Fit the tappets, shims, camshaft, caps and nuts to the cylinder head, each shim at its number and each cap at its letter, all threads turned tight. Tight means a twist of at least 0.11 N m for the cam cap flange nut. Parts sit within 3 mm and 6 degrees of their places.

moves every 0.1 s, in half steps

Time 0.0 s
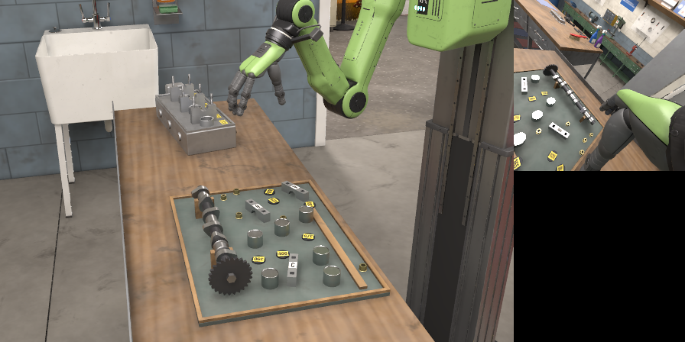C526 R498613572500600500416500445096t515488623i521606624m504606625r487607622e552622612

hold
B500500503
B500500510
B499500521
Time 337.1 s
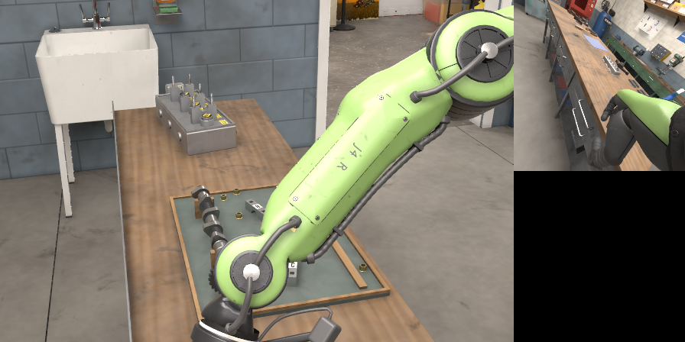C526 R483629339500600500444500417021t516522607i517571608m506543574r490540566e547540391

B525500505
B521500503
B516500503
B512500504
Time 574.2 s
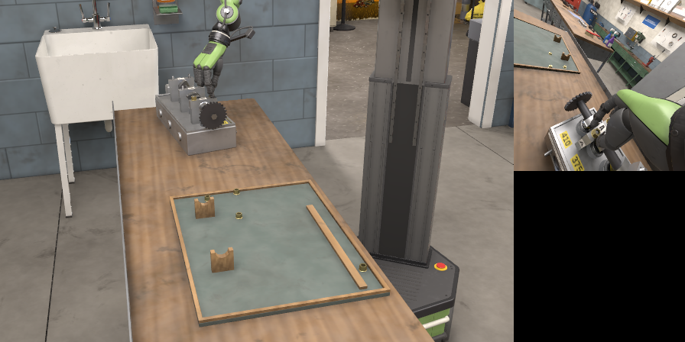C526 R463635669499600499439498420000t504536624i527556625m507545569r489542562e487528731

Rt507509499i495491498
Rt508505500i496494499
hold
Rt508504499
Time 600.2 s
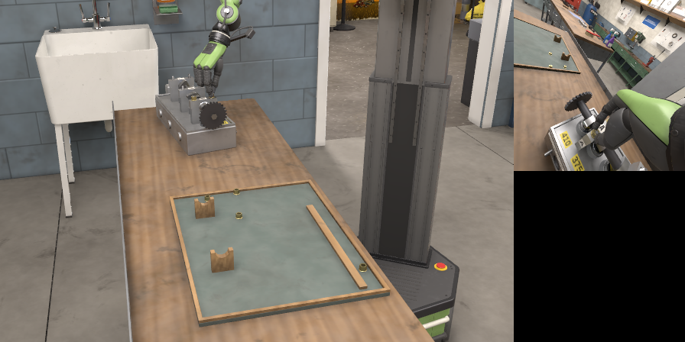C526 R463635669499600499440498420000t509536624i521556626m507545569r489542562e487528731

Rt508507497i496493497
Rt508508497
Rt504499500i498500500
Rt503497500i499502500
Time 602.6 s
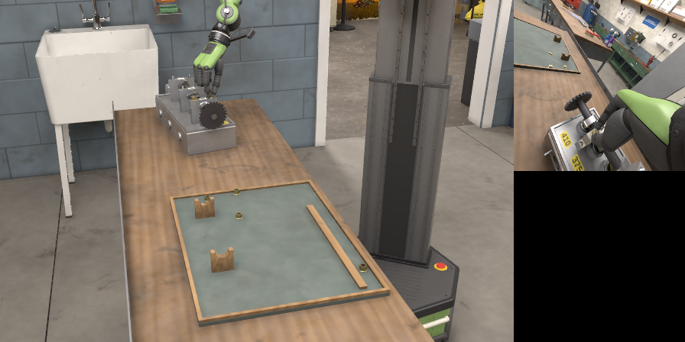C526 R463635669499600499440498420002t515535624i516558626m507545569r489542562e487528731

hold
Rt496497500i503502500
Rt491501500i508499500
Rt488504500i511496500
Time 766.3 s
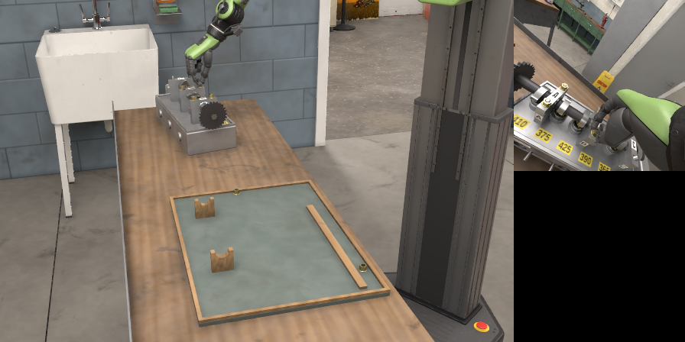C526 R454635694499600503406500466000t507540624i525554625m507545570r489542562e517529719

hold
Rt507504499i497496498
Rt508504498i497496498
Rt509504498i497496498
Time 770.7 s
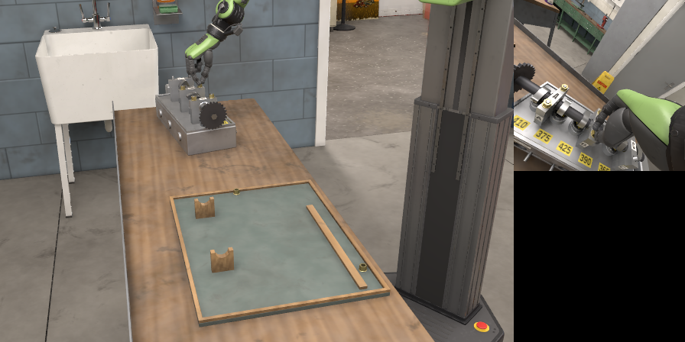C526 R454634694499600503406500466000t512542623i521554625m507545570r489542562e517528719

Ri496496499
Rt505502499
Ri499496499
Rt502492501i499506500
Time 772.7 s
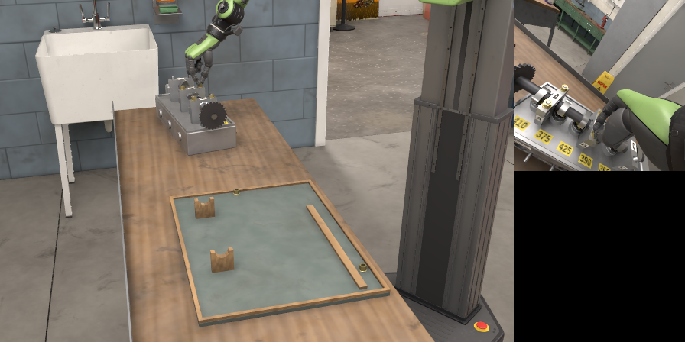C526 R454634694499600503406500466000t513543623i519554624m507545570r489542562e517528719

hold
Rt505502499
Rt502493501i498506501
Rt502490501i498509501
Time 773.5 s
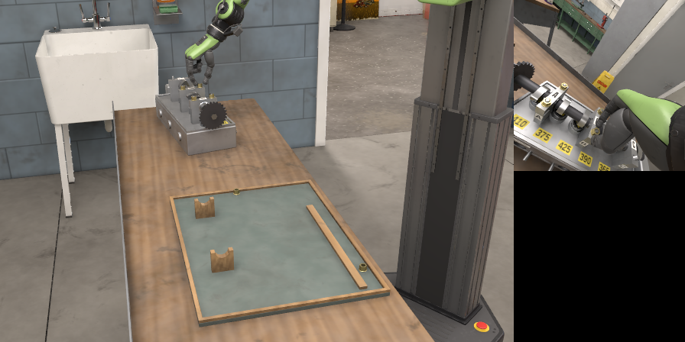C526 R454635694499600503406500466007t514532624i516563625m507545570r489542562e517529719

Rt490505500i510495500
Rt496507499i505494499
Rt502508500i498492499
Rt506509499i495491498
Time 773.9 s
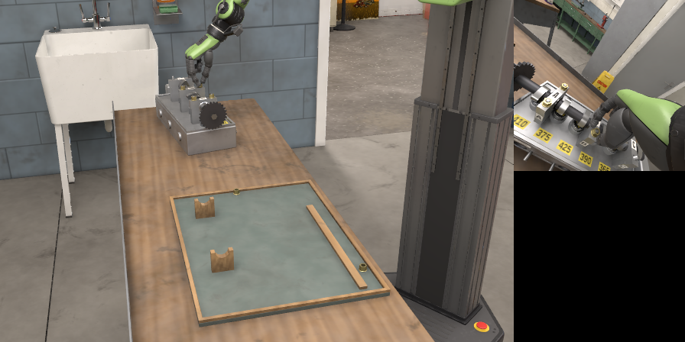C526 R454635694499600503406500466000t505539624i527556625m507545570r489542562e517529719

Rt508506500
Ri497496499
Rt507504499
Rt507504498i497496498
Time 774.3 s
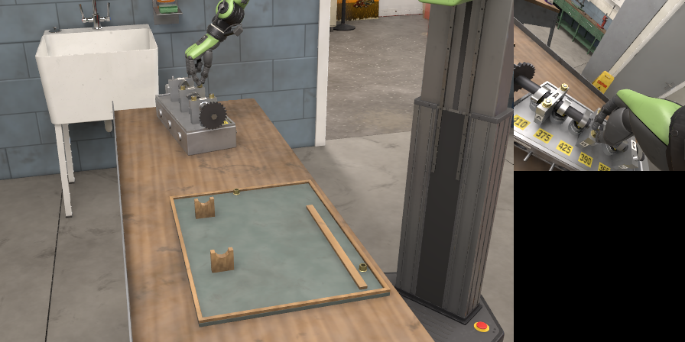C526 R454635694499600503406500466000t508540624i523554625m507545570r489542562e517529719

Rt508504498i497496498
Ri496497498
Rt505502499
Rt505501499i497497498
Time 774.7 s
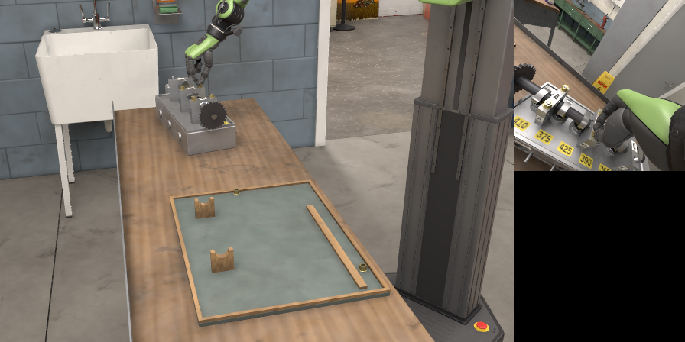C526 R454634693499600503406500466000t513543623i519555624m507545570r489542562e517528719

hold
Rt503493502i498504501
Rt501491502i498506501
Rt500489502i498508501
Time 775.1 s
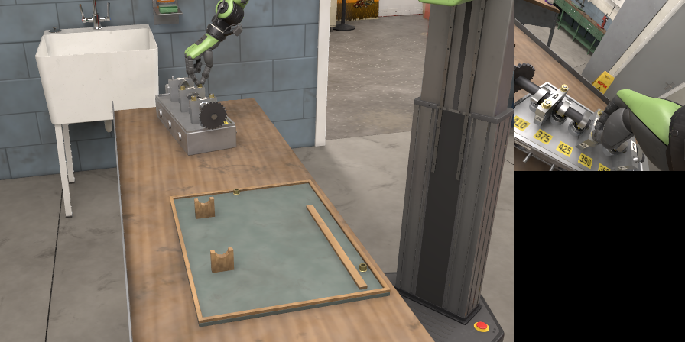C526 R453634694499600503406500466000t517539623i516558625m507545570r489542562e517528719

Rt498492501i500506501
Rt494497500i505502500
Rt490502500i510498500
Rt488505500i510495500
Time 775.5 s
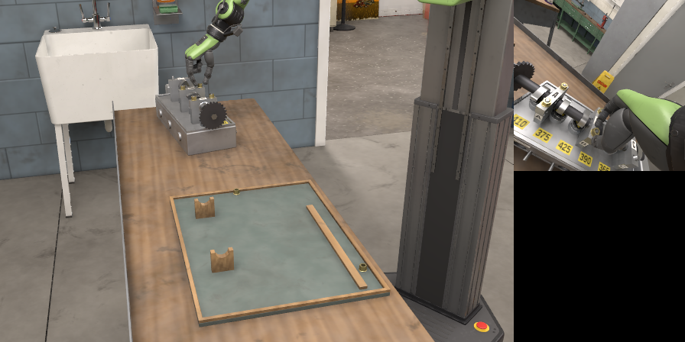C526 R454635694499600503406500466007t511532624i521563625m507545570r489542562e517529719

Rt493507500i507494500
Rt500508499i501493499
Rt506509499i497491498
Rt507509499i495491498
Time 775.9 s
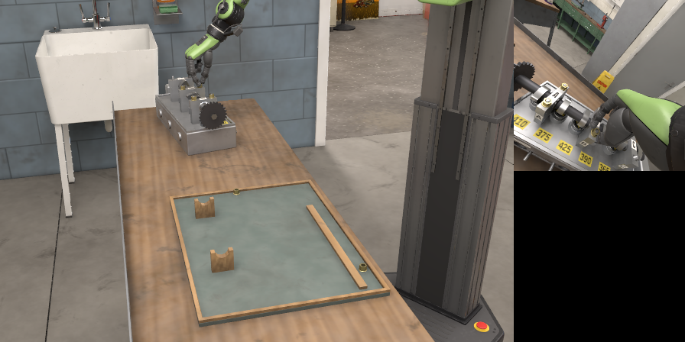C526 R454635694499600503406500466000t506540624i526555625m507545570r489542562e517529719

Rt507504500i496495499
Rt506504499
Rt507504499i497496498
Rt507504498i497496497
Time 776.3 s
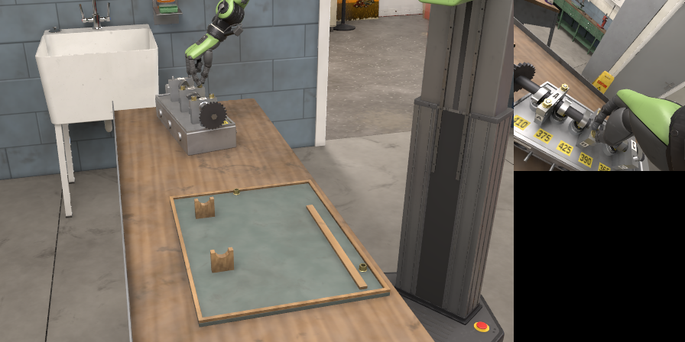C526 R454634694499600503406500466000t509541624i523554625m507545570r489542562e517529719

Rt507503498i496497498
Rt506501499
Ri497497499
Rt506502499i498497499
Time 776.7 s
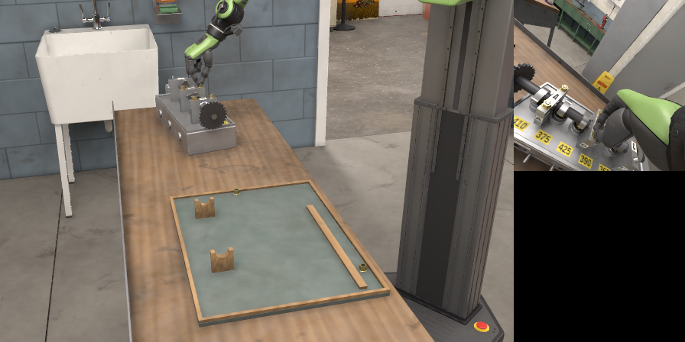C526 R453634694499600503406500466000t513543623i519554624m507545570r489542562e517528719

hold
Rt503492501i498506501
Rt502489501i498509501
Rt501489502i498510501
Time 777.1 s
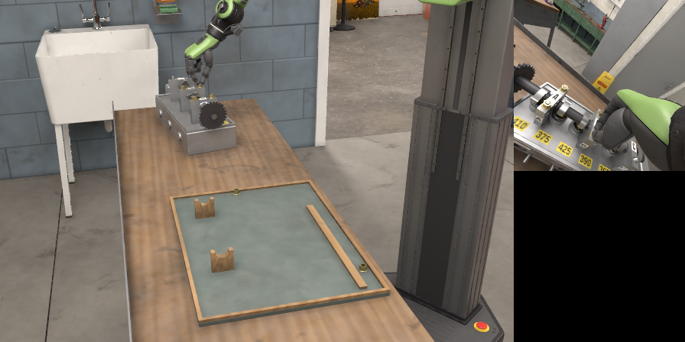C526 R453634694499600503406500466000t517538623i517556624m507545570r489542562e517529719

Rt495493501i502508501
Rt491500500i508501500
Rt488504500i511496500
Rt491506500i509494500
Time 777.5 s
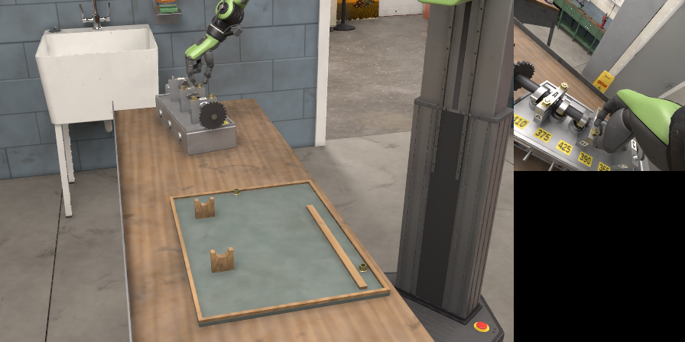C526 R454635694499600503406500466006t508533624i523562625m507545570r489542562e517529719

Rt497507500i503493500
Rt503509500i497492499
Rt507509499i495491498
Rt508505500i496494499
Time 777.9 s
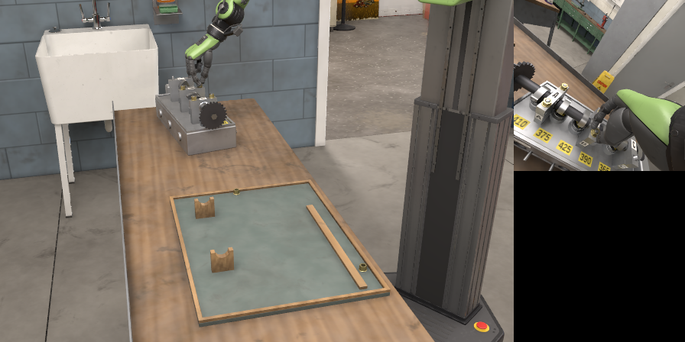C526 R454635694499600503406500466000t506540624i524554625m507545570r489542562e517529719

Rt507504499
Rt507504499i497496498
hold
Rt506504498i496497498
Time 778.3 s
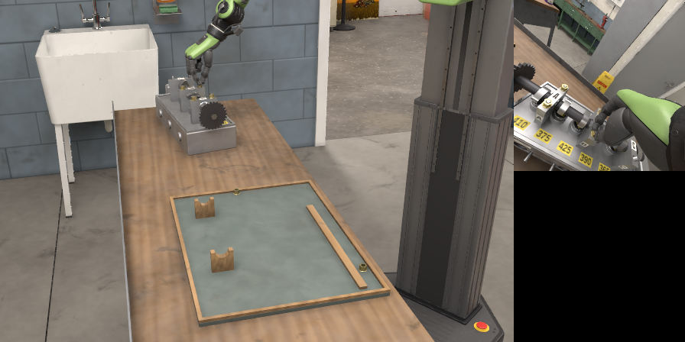C526 R454634694499600503406500466000t511542624i522553625m507545570r489542562e517528719

Rt506503498
Rt506501499i497498499
Ri497497498
Rt506502499
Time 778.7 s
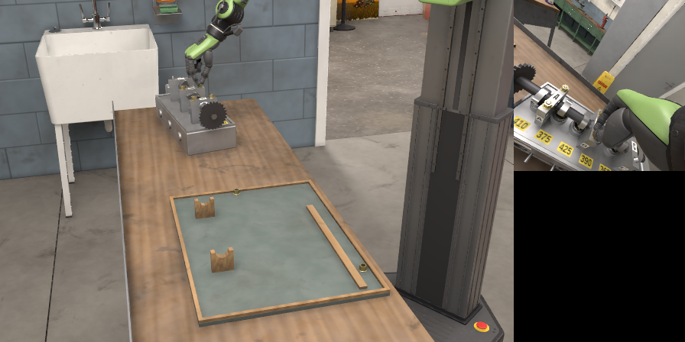C526 R454634693499600503406500466000t513542623i519554625m507545570r489542562e517528719

Rt503493502i498504501
Rt501490501i498507501
Rt500489501i499508501
Rt497492500i501506500
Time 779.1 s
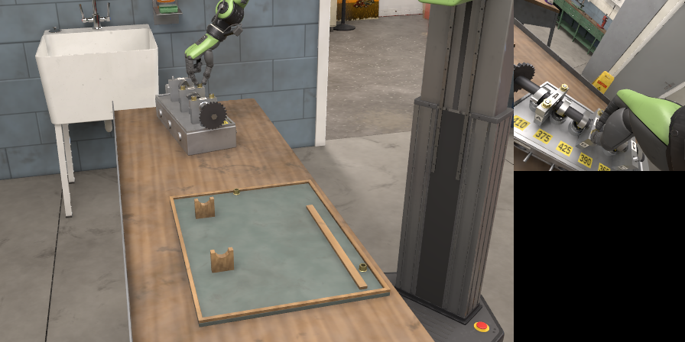C526 R453634694499600503406500466001t517536624i516559625m507545570r489542562e517529719

Rt492498500i506502500
Rt488503500i510498500
Rt488506500i510495500
Rt495507500i506494500
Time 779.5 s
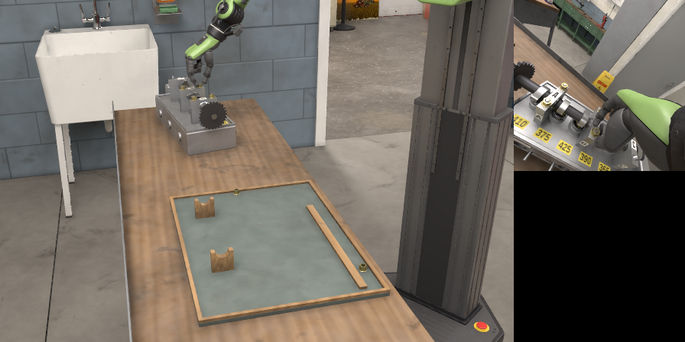C526 R454635694499600503406500466004t506534624i525561625m507545570r489542562e517529719

Rt502508500i500492499
Rt507509499i496491498
Rt507508499i495491498
Rt506504500i496495499
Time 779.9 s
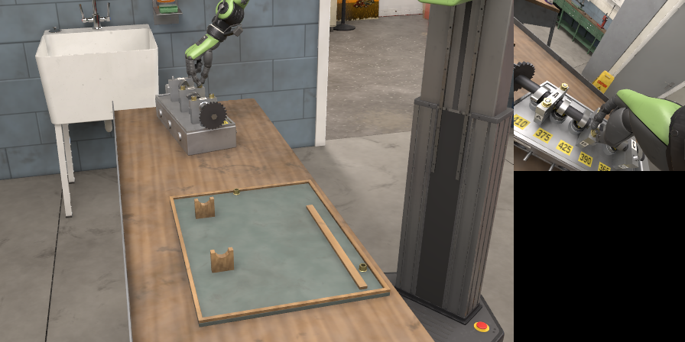C526 R454635694499600503406500466000t507541624i524554625m507545570r489542562e517529719

Rt506504499
Rt506503499i497498498
Rt506503498
Rt505501499i497498498
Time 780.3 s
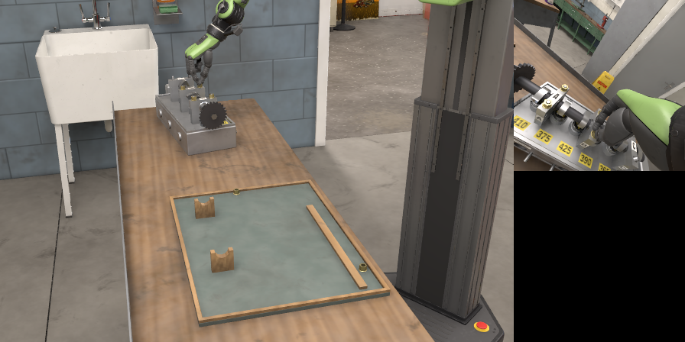C526 R454634694499600503406500466000t511544623i521553624m507545570r489542562e517528719

Rt506501499i497498499
Ri497497499
Rt506501499
Rt505502499
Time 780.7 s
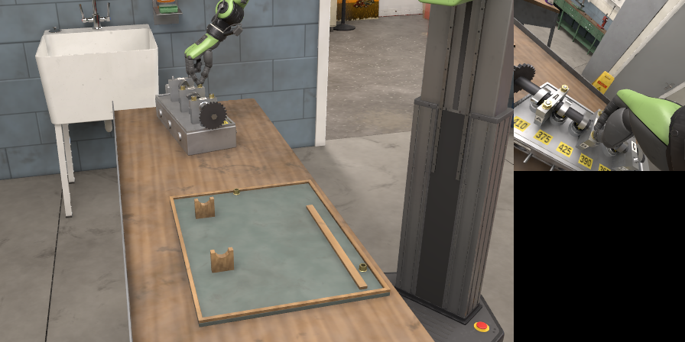C526 R453634693499600503406500466000t514542623i518554624m507545570r489542562e517528719

Rt503499500i499500500
Rt502493501i499506501
Rt502489501i498510501
hold
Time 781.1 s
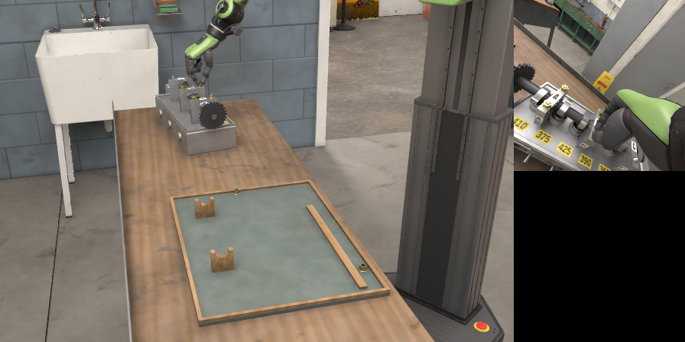C526 R453634694499600503406500466000t516540623i517555624m507545570r489542562e517529719

Rt499494501
hold
hold
Rt501500500
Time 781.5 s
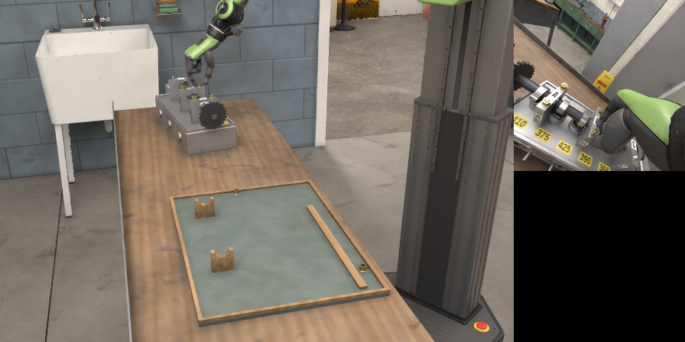C526 R453635695499600503406500466008t516531624i515564625m507545570r489542562e517529719

Rt499500500i500499500m500500502r500499502
Rt499499500r501498504
hold
R500502500m500500502
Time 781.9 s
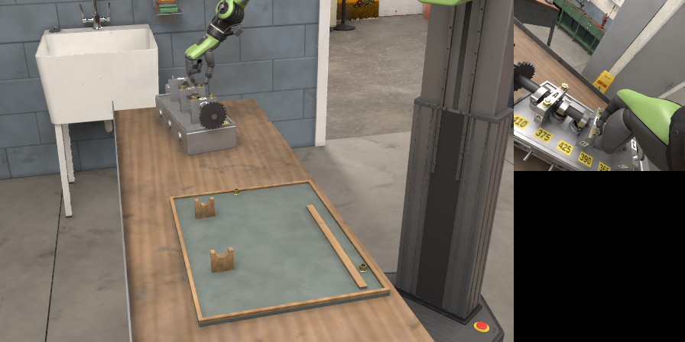C526 R454635694499600503406500466009t515531624i515563625m507545571r490540565e517529719

R500506500
R501508498
Rm499499501
hold
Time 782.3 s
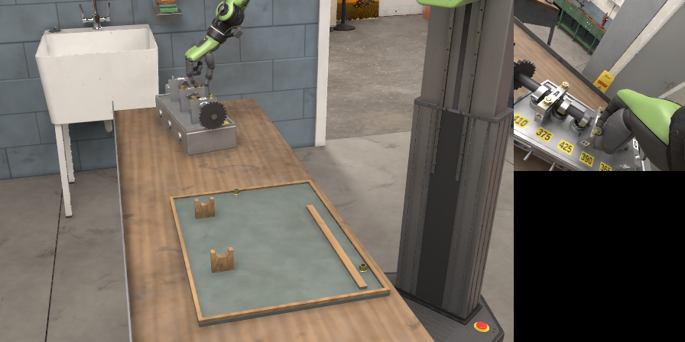C526 R454636694499600503406500466009t515530624i515563625m506544573r490540566e517530719

Rm500499501
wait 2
Rt500504500i500497500
hold
Ri500496500
R500500500t500504500i500501500
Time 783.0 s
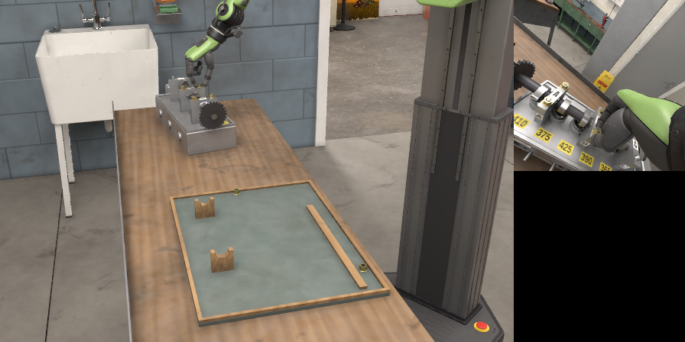C526 R454636694499600503406500466004t515534624i515562625m507543574r490540566e517530719

hold
Rt500503500
Rt499500500i499500500
Rt500503499i500495499m500500499r500500499
Rt500506498i501492498m500500497r500500497
hold
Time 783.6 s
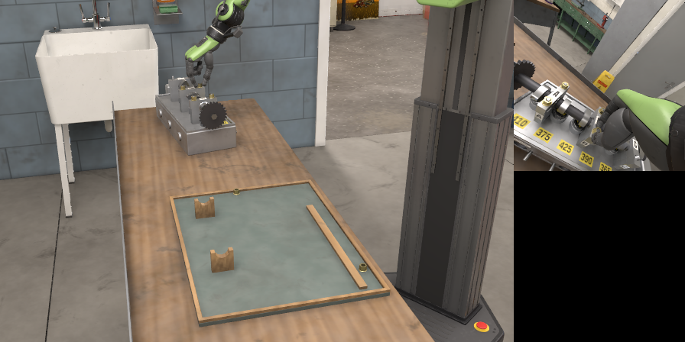C526 R454636694499600503406500466001t515537624i515561625m507544572r490540564e517530719

Rm500500497r500500497
Rm500500497r500500497
Rm500500497
Rm500500497r500500497
Rm500500497
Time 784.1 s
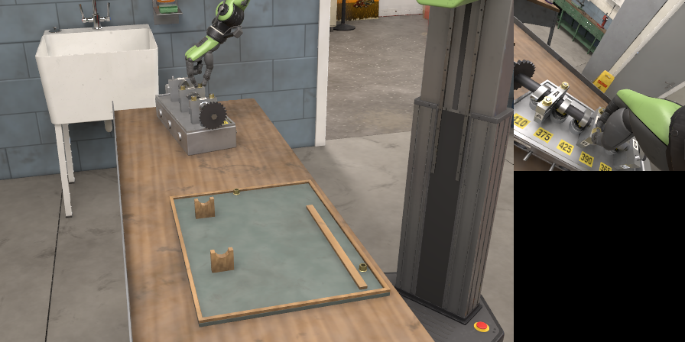C526 R454636694499600503406500466001t515537624i515561625m507544569r490540561e517530719

hold
Rm500500497r500501498
hold
hold
Rm500501499r500501499
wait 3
Rt501506498m500500501r500500501
Rt500498500i500502500m500500502r500500502
Rt499495500i500505500m500500503
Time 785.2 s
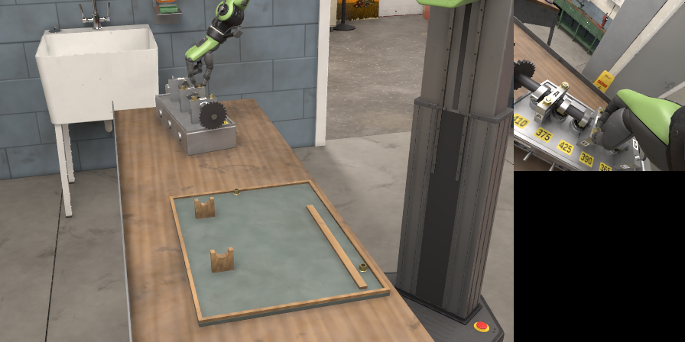C526 R454636694499600503406500466001t515537624i515561625m507545565r490542557e517530719

Rt496496500i503504500m500500503r500499502
Rt492499500i508501500r500499502
Rt489504500i510497500m500500502r500499502
Rt490506500i509495500r500500502
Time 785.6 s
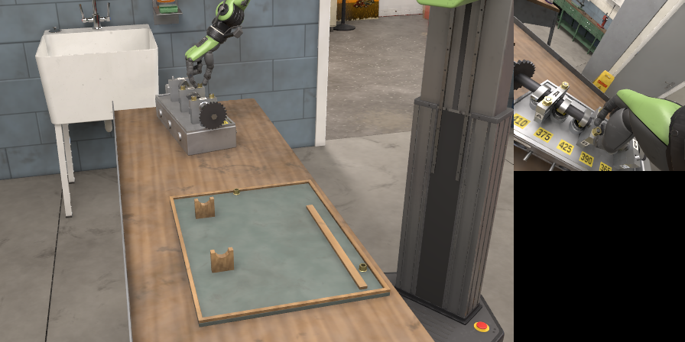C526 R454636694499600503406500466006t508534624i523564625m507545568r490541560e517530719

Rt496507500i504494500m500500502r500500502
Rt503508499i499492499
Rt508509499i496491498
Rt509506499i496493498m500500501r500500501
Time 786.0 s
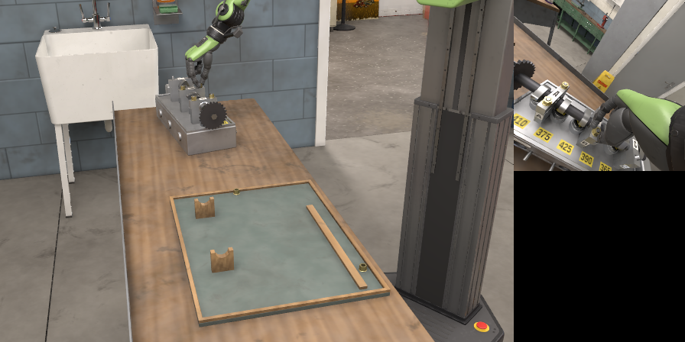C526 R454636694499600503406500466000t505541624i525556625m507545570r490541562e517530719

Ri497496499
Rt507504499
Rt508505499i497496498
Rt508505498i496496498
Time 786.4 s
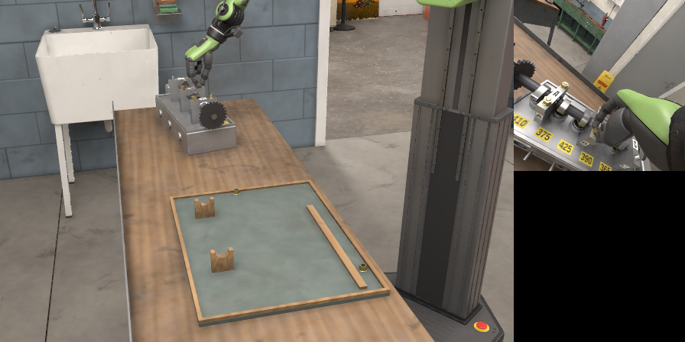C526 R454636694499600503406500466000t507540624i523557625m507545571r490541563e517530719

Rt509505498i496495498
Rt509506498i495495498
Rt509507498m500500501
Rt510508498
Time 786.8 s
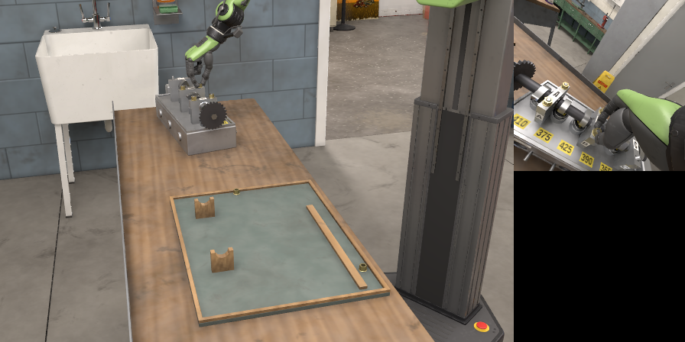C526 R454636694499600503406500466000t508538624i518559625m507545571r490541563e517530719

Rt508499500i498502500
Rt508497500i498504500
Rt507495500i498506500
Rt500497500i500504500
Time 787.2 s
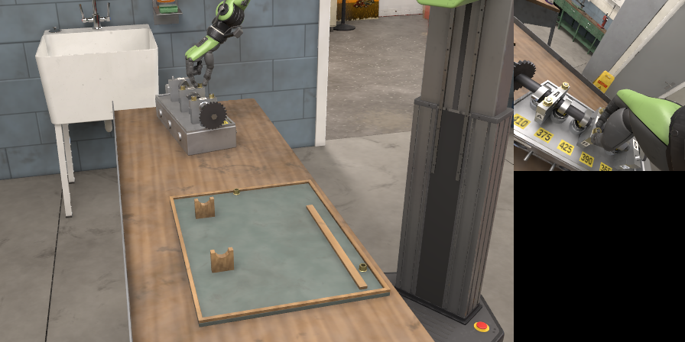C526 R454636694499600503406500466005t516535624i515564625m507545571r490541563e517530719

Rt494498500i506501500
Rt489502500i510497500
Rt488506500i511495500r500500501
Rt493507500i507494500
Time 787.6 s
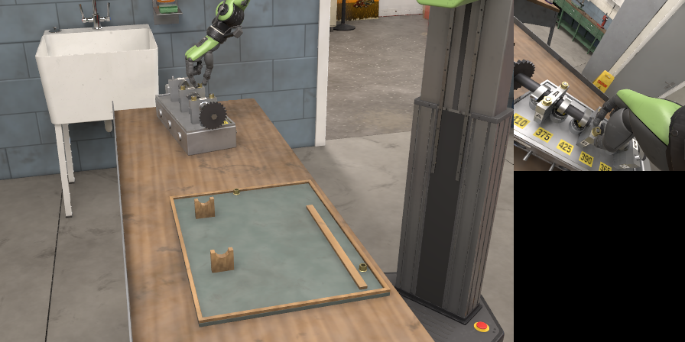C526 R454636694499600503406500466005t506534624i525563625m507545571r490541563e517530719

Rt500508499i501493499
Rt505509499i496491498
Rt507509499i495491498
Rt507505500i496495499
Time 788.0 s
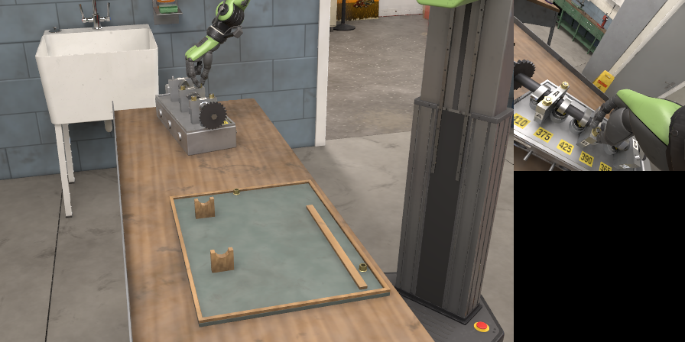C526 R454636694499600503406500466000t505541624i525556625m507545571r490541564e517530719

Rt507505499
Rt508505498i497496498
Rt508505498i497495498
Rt509505498i496495498
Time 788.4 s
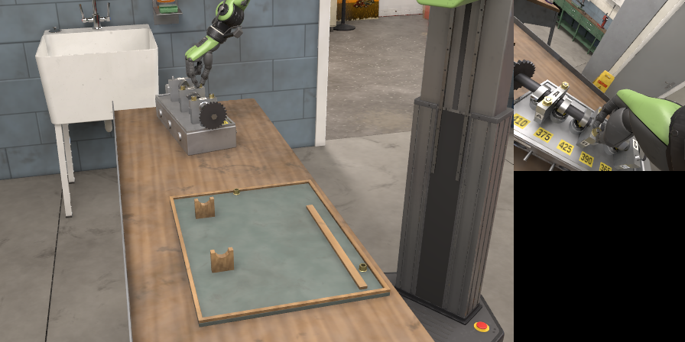C526 R454636694499600503406500466000t507540624i522558625m507545571r490541564e517530719

Rt510506498i496495498
Ri496495498
Rt510507498
hold
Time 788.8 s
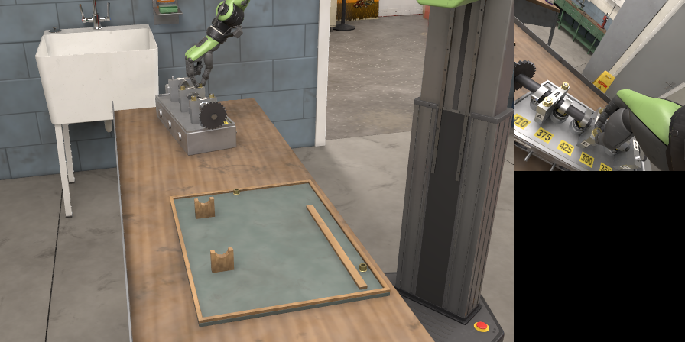C526 R454636694499600503406500466000t508538624i517559625m507545571r490541564e517530719

Rt508505498i499495498
Rt508499499i499501499
Rt507495500i498506500
Rt506496500
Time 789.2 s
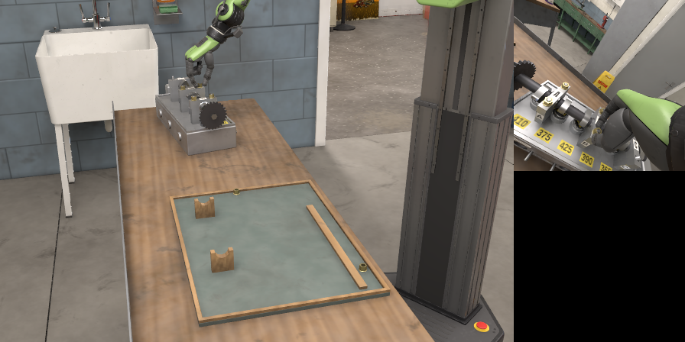C526 R454636694499600503406500466004t514535624i516562625m507545572r490541564e517530719

hold
Rt500498500
Ri500501500
Rt500501500i500499500
Rt500499500m500499501
Rt499498501m499500502r500499502
Ri500499500
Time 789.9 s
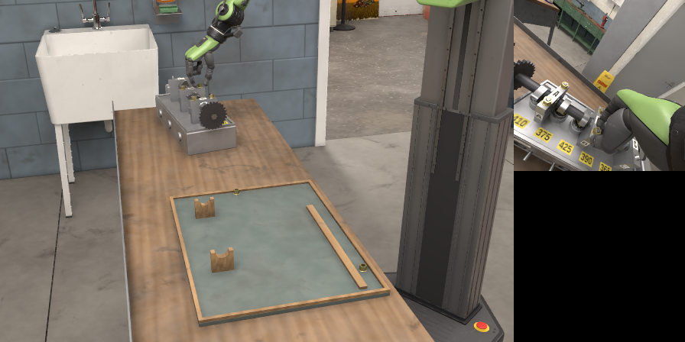C526 R454636694499600503406500466008t516532624i515564625m507544572r490541564e517530719

R500496500m499500502
R500486500i500499500e498484499
R500470500m500499501e498470499
R503460500e500460500
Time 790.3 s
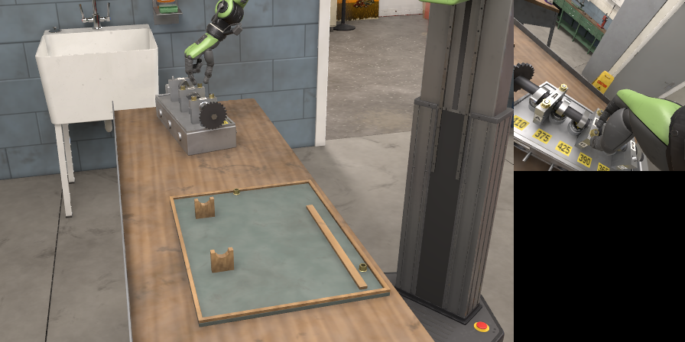C526 R453633694499600503406500466009t515530625i515564625m506544574r490540566e517527719

R503464500e500464500
R503480500e500480500
hold
hold
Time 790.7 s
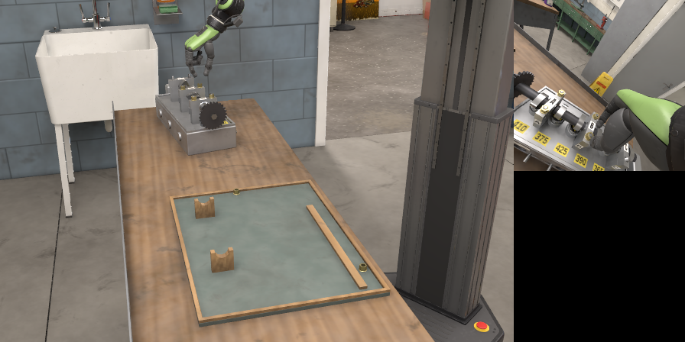C526 R454628694499600503406500466009t515530625i515564625m506543574r490540566e517522719

hold
hold
hold
B500500502
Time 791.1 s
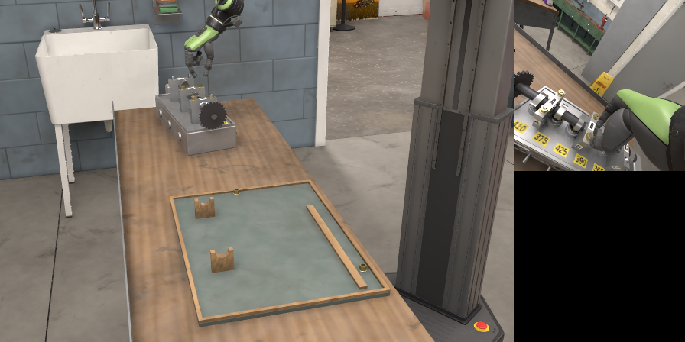C526 R454628694499600503406500466009t515530625i515564625m506543574r490540566e517522719

B501500508
B501500517
B502500525
R500498494 B502500531
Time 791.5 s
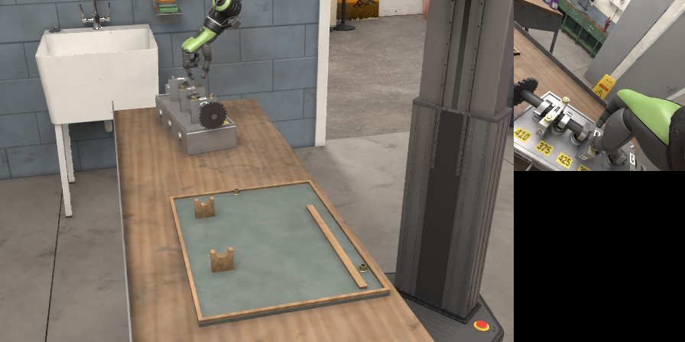C526 R452628686499600503408500462009t515530625i515564625m506543574r490540566e514522714

B502500538
B502500545
B502500552
B502500558
